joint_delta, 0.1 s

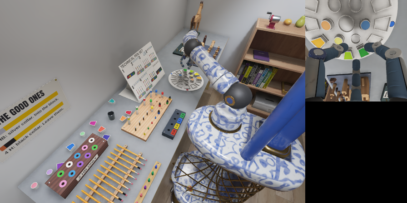R joints 27 74 -64 59 63 77 -44, 428 -489 108, 1 0 -100, 82 -58 0, 37, tips 0 -26 147, 24 14 147, -23 13 146. Torso joints 579. Base. Camera 143 640 822, 33 -63 -70, -88 -47 2

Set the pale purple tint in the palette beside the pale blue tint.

R499500500500500500500501t500500500i500500500m500500500 B525546499
